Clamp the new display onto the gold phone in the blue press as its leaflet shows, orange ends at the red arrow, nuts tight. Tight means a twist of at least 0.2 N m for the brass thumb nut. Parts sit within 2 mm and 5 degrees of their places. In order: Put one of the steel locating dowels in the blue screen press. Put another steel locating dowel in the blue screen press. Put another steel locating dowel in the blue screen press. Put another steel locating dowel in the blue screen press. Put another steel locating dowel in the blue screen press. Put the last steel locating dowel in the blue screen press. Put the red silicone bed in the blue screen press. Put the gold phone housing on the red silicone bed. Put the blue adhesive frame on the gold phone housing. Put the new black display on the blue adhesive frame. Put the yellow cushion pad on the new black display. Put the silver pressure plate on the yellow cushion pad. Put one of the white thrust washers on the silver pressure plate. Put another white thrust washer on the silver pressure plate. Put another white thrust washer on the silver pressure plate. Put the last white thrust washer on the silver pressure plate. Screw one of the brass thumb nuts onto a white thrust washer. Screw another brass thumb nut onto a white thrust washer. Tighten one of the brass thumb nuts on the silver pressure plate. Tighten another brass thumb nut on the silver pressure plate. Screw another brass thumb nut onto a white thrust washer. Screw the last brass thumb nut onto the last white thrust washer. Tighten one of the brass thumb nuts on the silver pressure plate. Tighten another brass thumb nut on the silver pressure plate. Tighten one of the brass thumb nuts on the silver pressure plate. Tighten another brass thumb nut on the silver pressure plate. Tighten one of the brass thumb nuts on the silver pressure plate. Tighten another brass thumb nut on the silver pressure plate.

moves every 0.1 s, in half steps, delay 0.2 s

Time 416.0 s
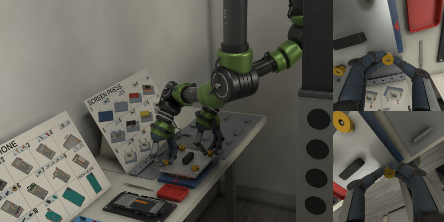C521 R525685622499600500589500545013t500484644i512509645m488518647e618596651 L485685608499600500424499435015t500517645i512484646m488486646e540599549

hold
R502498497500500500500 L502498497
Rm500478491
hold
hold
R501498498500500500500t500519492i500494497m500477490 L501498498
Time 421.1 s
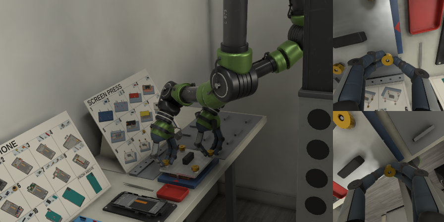C521 R525685621500600500588500547014t500484645i512514646m488517646e618596650 L485685608500600500426500433015t500516645i512484646m488484646e540599550

hold
R503498500
hold
hold
R504498498
R503498500
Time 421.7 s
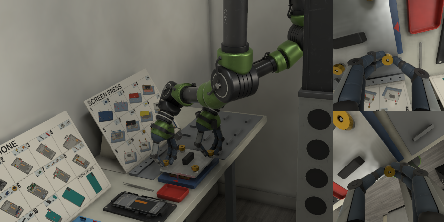C521 R525685621500600500589500546014t500484645i512514646m488517646e618596650 L486685608500600500426500433015t500516645i512484646m488484646e540599550

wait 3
Rt500515494i500490497m500486495
Rt500505499i500497499m500496499
Rt500499500i500501500m500501500
Rt500498500i500502500m500502500
Rt500497500i500503500m500503500
Rt500496500i500505500m500504500
Rt500494500i500508500m500505500
R501500498i500507500
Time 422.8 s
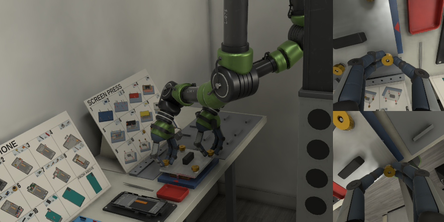C521 R525685621500600500589500546021t500480645i512517646m488521647e618596650 L486685608500600500426500433015t500516645i512484646m488484646e540599550

Rm500502500
hold
R503498500
R506498499 Lt500478490i500518492
R507496500500494500500 L506498499500504500500
R506498499500470500500 L506498499500510500500
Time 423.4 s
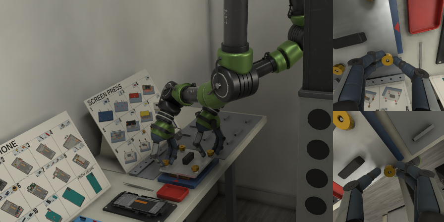C521 R525685621500600500589500546033t500475645i512525646m488525647e617596650 L486685608500600500426500433015t500516645i512484646m488484646e540599550

R506498499500444500500 L506498499500516500500
R501498498499424502500 L506498499500520500500
R500498497499404502500 L506498499500526500500
R500498497499390502500 L506498499500530500500
R498498499499412502500 L504498501500524500500i500515494m500517492
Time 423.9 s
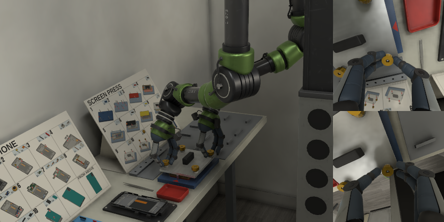C521 R526685621501600500569499573033t500475645i512525646m488525647e617596649 L486685608500600500420500440015t500516645i512485646m488484646e540599549

R498498499497450500500
hold
R503498500500494500500 L504498501500504500500
hold
hold
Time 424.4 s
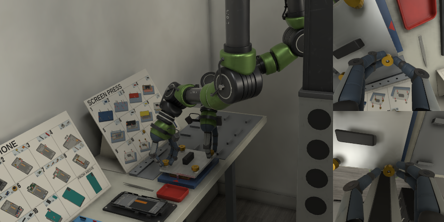C521 R526685621500600499529500596033t500475645i512525646m488525647e611597646 L486685608500600500414500449014t500516645i512486645m488484646e542599547

R503500500t500504500i500496500m500494499
hold
Rt500504500i500496500m500495500
R503500500t500504500i500496500m500496500
Rt500504500i500496500m500496500
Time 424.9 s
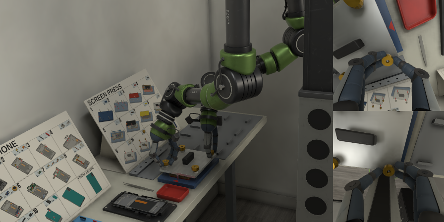C521 R526685621500600500528500596025t500478645i512522646m488520646e611597646 L486685608500600500414500450014t500516645i512486645m488484646e542599547

Rt500504500i500496500m500495500
Rt500499500i500496500
Ri500496500m500501500
Rt500501500i500501501m500499500
Rt500510497i500496499m500493498
Rt500517494i500490496m500487496
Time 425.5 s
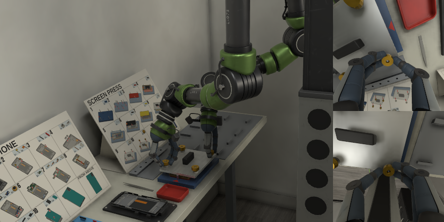C521 R526685621500600500528500596019t500480646i512517647m488517647e611597646 L486685608500600500414500450014t500516645i512486645m488484646e542599547

Rt500515494
R502500501500508500500t500516493i500489495m500487495
R502498501500522500500
R502498501500536500500t500517493i500488495m500486494
R502498501499544502500t500519492i500487495m500484494
R502498501499546502500t500522490i500485494m500483493
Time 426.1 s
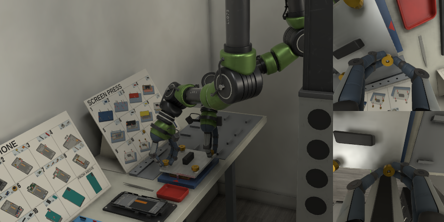C521 R526685621500600500538500593016t500482645i512515646m488515646e612597646 L486685608500600500414500450014t500516645i512486645m488483646e542599547

R502498501500548500500 Lt500478490i500513495m500519492
R503498500500544500500m500482492
R504498501500534500500
R506498499500524500500
R506498499500520500500
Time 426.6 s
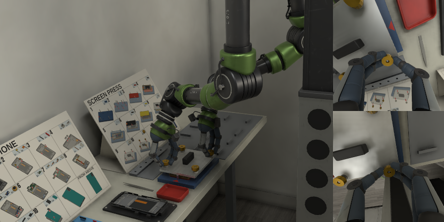C521 R525685621500600500563500578014t500483644i512513645m488516647e615597647 L486685608500600500414500450015t500516645i512486645m488484646e542599547

R507498498500518500500i500489495m500480491
R507498498500518500500
R503498500500498500500 L503498500500500500500
hold
hold
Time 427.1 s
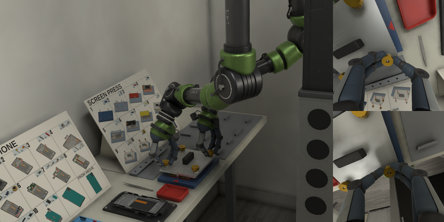C521 R525685621500600500573500569014t500483644i512512645m488517647e616596648 L486685608500600500414500450015t500516645i512486645m488484646e542599546

hold
hold
R503498500500514500500
R503498500500524500500
R504498498500532500500
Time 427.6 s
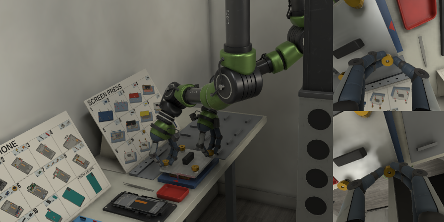C521 R525685621500600500570500572014t500483644i512512645m488517647e616596648 L486685608500600500414500449015t500516645i512486645m488483646e542599547

R504498498499534502500i500490496m500478491
R505498496499526502500
Rt500519491i500492496m500476489
hold
hold
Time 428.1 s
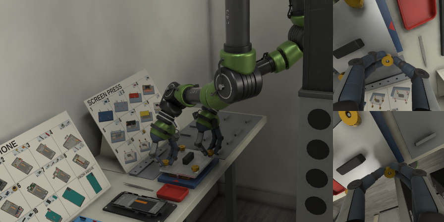C521 R525685622500600500583500556013t500484644i512510645m488518647e617596649 L486685608500600500414500449015t500516645i512486645m488484646e542599547

hold
R501498498500500500500
hold
hold
R502498497
R501500498500500500500
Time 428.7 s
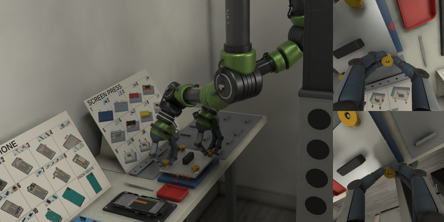C521 R525685622500600500583500556012t500484644i512510644m488519647e617596649 L486685608500600500414500449015t500516645i512486645m488483646e542599547

hold
Rt500518492i500494497m500474488
hold
R501500498500500500500
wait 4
Rt500510497i500497499m500485495
Rt500501500i500499500m500498500
Rt500499500i500501500m500501500
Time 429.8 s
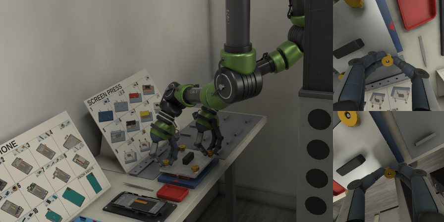C521 R524685622500600500582500557015t500483644i512511645m488520647e617596649 L486685608500600500414500449015t500516645i512486645m488483646e541599547

Rt500498500i500502500m500502500
Rt500497500i500504500m500503500
Rt500494500i500509500m500504499
Rt500494500i500512501m500504499
R503498500t500495501i500511502m500502500
Ri500506501
Ri500502501m500499500 Lt500478491m500520491
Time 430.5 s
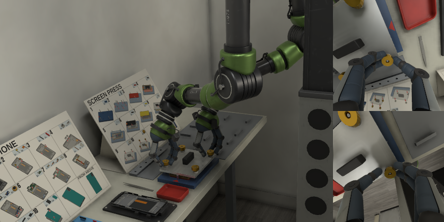C521 R524685622500600500583500556030t500476644i512523646m488525646e617596649 L486685608500600500414500449015t500516645i512486645m488483646e541599547

R506498499m500499500
R511498496500502500500t500499500
R514498495500488500500
R511498496500456500500
R507498498500426500500
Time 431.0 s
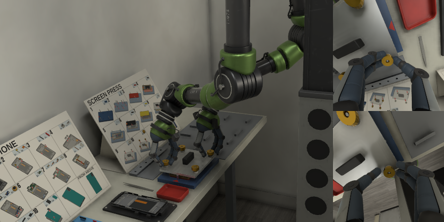C521 R526685621500600500582500557033t500474645i512525647m488525647e618596649 L486685608500600500414500449015t500516645i512486645m488484646e541599547

R501498498499408502500
R500498497499418502500
R497498498499446502500
hold
R501498498
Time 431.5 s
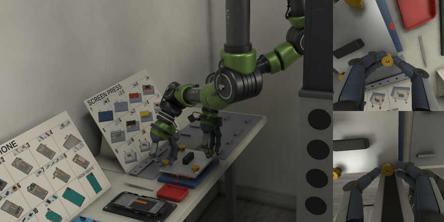C521 R526685621500600500541500591033t500474645i512525647m488524647e613597646 L486685608500600500414500449015t500516645i512486645m488484646e541599547

hold
hold
Rt500503500i500496500m500496500
R502500497t500504500i500495500m500495500
Rt500504500i500495500m500495500
Rt500504500i500495500m500495500
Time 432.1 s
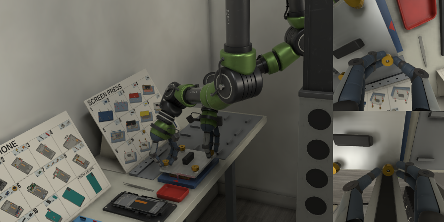C521 R526685621500600500538500592030t500476645i512523647m488523647e613597646 L486685608500600500414500449015t500516645i512486645m488484646e541599547

Rt500504500i500495500m500495500
R504500498500502500500t500504500i500495500m500495500
R502500497500516500500t500499500i500499500m500495500
R501498498500530500500t500499500m500494500
R501498498500542500500t500505498i500495498m500497498
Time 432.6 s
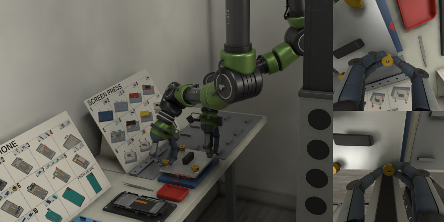C521 R526685621500600500538500592019t500480645i512518647m488516647e613597646 L486685608500600500414500449015t500516645i512486645m488484646e541599547

R501498498500546500500t500514495i500488496m500491496
R501498498500546500500t500517493i500485494m500488494
R501498498500546500500t500516494i500486495
R501498498499542502500t500516494i500486495m500487495
R501498498500536503500t500518492i500485494m500486494
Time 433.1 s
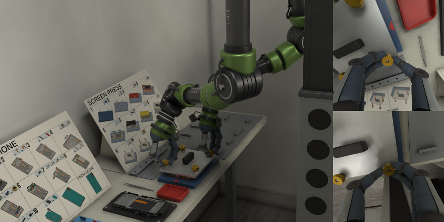C521 R526685620501600500562500578016t500482645i512516647m488513646e615596648 L486685608500600500414500449015t500516645i512486645m488484646e541599547

R501498498500524503500t500520491i500483493m500484493
Rt500521491i500482493
R503498500500506500500 Lt500478490i500512496
hold
hold
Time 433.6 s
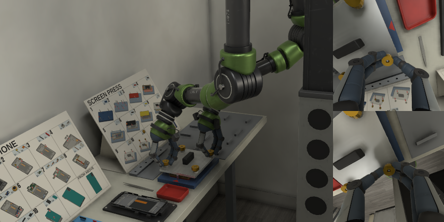C521 R526685620500600500579500562014t500483644i512516646m488513646e617596649 L486685608500600500414500449015t500516645i512486645m488484646e541599547

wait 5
R506496499
hold
hold
R503498500
hold
R503498500500504500500
R503498500500512500500
R503498500500524500500
R503498500500530500500
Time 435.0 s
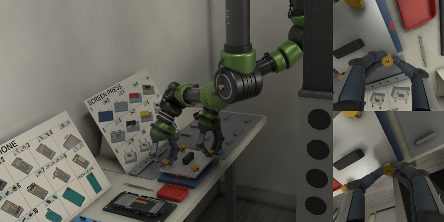C521 R526685620500600500579500561014t500483644i512516646m488512646e618596650 L486685608500600500414500449015t500516645i512486646m488484646e541599547

R503498500499530502500
R503498500499522502500t500521490i500481491m500486494
Ri500480491m500488495
R500498503m500492497
hold
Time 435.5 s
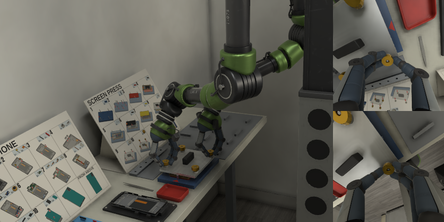C521 R526685620500600499589500546012t500483644i512517647m488508644e618596651 L486685608500600500414500449015t500516645i512486646m488483646e541599547

hold
R503500500500500500500
hold
hold
Ri500478491m500494498
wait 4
Rt500515494i500484494m500496499
Rt500504499i500495499m500499500
Rt500499500i500501500m500501500
Rt500498500i500502500m500502500
Rt500497500i500503500m500504500
Rt500496500i500504500m500506500
Rt500493500i500505500m500515501
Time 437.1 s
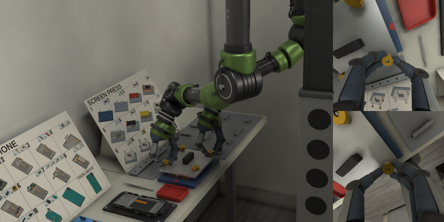C521 R526685620501600499589500545016t500480645i512519647m488509645e618596651 L486685608500600500414500449015t500516645i512486646m488483646e541599547

Rm500514501
R501498498t500499500m500509501
Rt500501501
hold
R498498503
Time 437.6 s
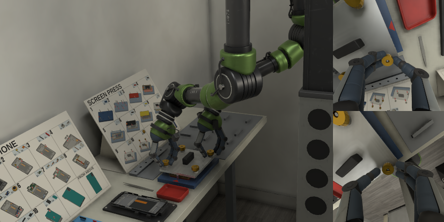C521 R526685620500600499589500545033t500474645i512524647m488524646e618596651 L486685608500600500414500449015t500516645i512486646m488484646e541599547

R496498509502494501500
R497498508502470501500
R501498506502444501500
R502498501500420500500
R501498498500404500500
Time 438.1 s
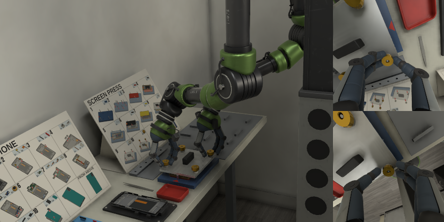C521 R526685621500600500585500553032t500475646i512524647m488524646e618596650 L486685608500600500414500449015t500516645i512486646m488484646e541599547

R498498496499414502500
R498498496497444500500
hold
R500498500
hold
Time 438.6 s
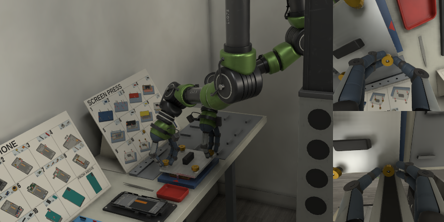C521 R526685621500600500544500590032t500475646i512524647m488524646e613597646 L486685608500600500414500449015t500516645i512486646m488483646e541599547

hold
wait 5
R504500498t500505500i500494500m500496501
R505502496
Rt500505500i500494499m500495500
Rt500505500i500494500m500494500
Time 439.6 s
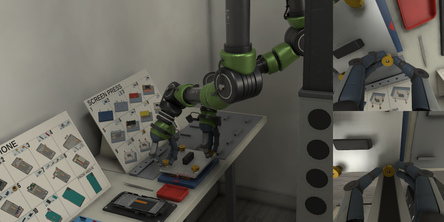C521 R526685621501600499543500590028t500477646i512522647m488523647e613597646 L486685608500600500414500449015t500516645i512486646m488483646e541599547

Rt500501500i500494500m500494500
R503498500502502501500i500495500m500495500
R503498500502516501500t500503499i500498499m500499499
R501498498500530500500t500512496i500493497m500494497
R501500498499540502500t500520492i500486494m500487495
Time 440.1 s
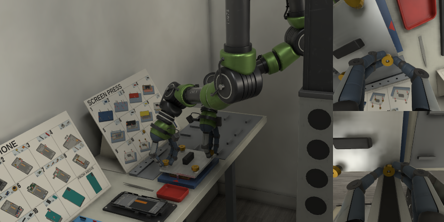C521 R526685621500600500544500590019t500479646i512516647m488517647e613597646 L486685608500600500414500449015t500516645i512486646m488484646e541599547

R503500500500544500500t500525488i500481492m500483493
R503498500500544500500t500523489m500483493
R503498500500540500500m500482493
R506498499500534500500i500483493
R506498499500528500500
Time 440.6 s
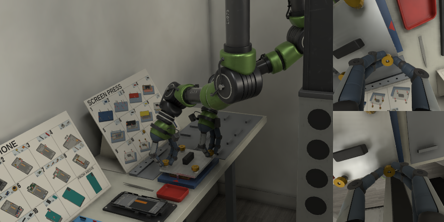C521 R525685621501600500568500574015t500483645i512514646m488516646e616596648 L486685608500600500414500449015t500516645i512486646m488483646e542599547

hold
Lm500521490
hold
hold
Rt500517493i500487495m500486495 Lt500483493i500509497m500516493
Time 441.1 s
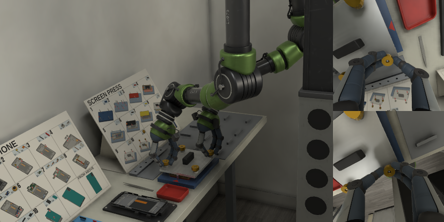C521 R525685621501600500577500563015t500483645i512514646m488516646e617596649 L486685608500600500414500449015t500516645i512486646m488484646e541599547

Rt500506498i500496498m500495498 Lt500494498i500503499m500506498
Rt500499500i500501500m500501500 Lt500501500i500499500m500499500
Rt500498500i500502500m500502500 Lt500502500i500498500m500498500
Rt500498500i500503500m500503500 Lt500503500i500497500m500497500
Rt500497500i500504500m500505500 Lt500503500i500496500m500497500
Rt500494500i500509500m500506500 Lt500507499i500493500m500494500
Rt500494500i500507500 Lt500505499i500494500m500496500
